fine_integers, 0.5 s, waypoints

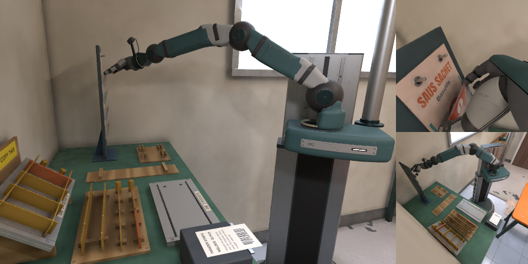R 62 -857 375, 55 -71 -45, -79 -61 0, 49, tips 15 4 124, 15 92 126, 6 44 64. Base. Camera 1008 -102 412, -91 -32 -25, -34 94 2
6206,-85670,37466,21033,-10295,12958,4930,1517,378,12434,1481,9213,12572,646,4405,6410,0,0,0

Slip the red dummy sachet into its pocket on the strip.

6198,-85706,37512,21042,-10275,12985,5279,1512,37,12426,1478,9539,12558,644,4407,6400,3,0,3
